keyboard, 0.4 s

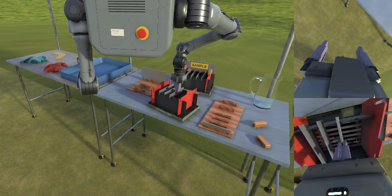R 212 555 1131, 0 100 0, 74 0 -68, 4. L -413 550 1188, 0 100 0, 98 0 -17, 94. Base. Camera 1592, 0 48 88, 100 0 0

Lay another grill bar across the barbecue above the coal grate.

R> z15
